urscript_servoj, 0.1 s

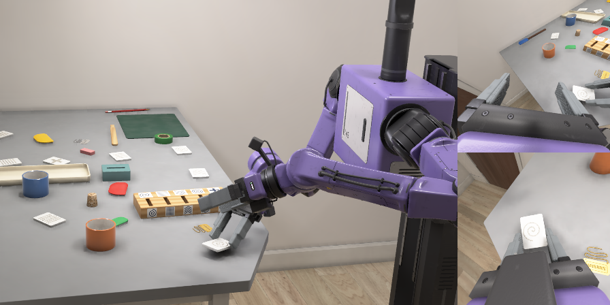R joints 17 5 130 111 -18 85 169, 464 107 30, 54 49 -68, 67 -74 0, 49. L joints 136 95 38 136 41 39 2, 516 263 184, 81 -34 -48, -54 -76 -37, 94. Torso joints 662. Camera 755 1705 801, -17 -93 -32, -99 16 5
servoj([0.2934, 0.0867, 2.2709, 1.9375, -0.3134, 1.4833, 2.9509]) # right
rq_move(122) # right
servoj([2.3813, 1.6622, 0.6638, 2.3687, 0.7157, 0.6787, 0.0421]) # left
rq_move(0) # left
set_torso([0.662])

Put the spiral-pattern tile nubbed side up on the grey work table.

servoj([0.3173, 0.0787, 2.2679, 1.9187, -0.3097, 1.5241, 2.9401]) # right
rq_move(149) # right
